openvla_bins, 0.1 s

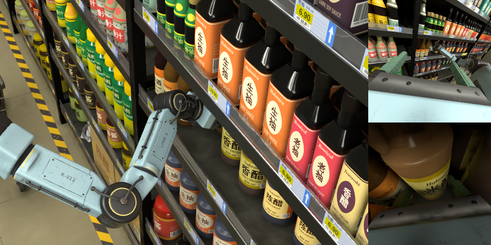R 116 -21 1545, 72 12 68, 52 56 -65, 87. L -622 -303 1420, 99 11 0, -7 66 -75, 110. Camera 1356, 1 -75 -66

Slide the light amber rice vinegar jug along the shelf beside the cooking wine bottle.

121 131 125 128 128 128 178 128 128 128 128 128 128 255
